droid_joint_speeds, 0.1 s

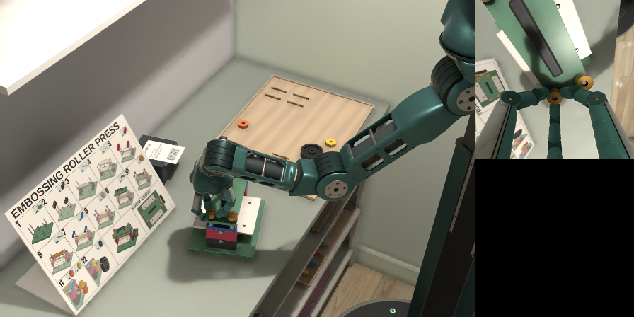R joints 18 40 74 -39 -99 -117, 555 -223 134, 0 0 -100, 5 100 0, 20, tips 0 -19 151, 16 9 151, -15 9 151. Torso joints 695. Base. Camera 964 875 1303, -30 -70 -65, -92 39 1

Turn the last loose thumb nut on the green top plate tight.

[0.01, 0.53, -1.09, -0.07, -0.80, 1.75, 0.96, 0.000, -0.012, 0.004, 0.017, 0.011, 0.012, -0.014, 0.006, 0.012, 0.000, 0.000, 0.000, 0.00]
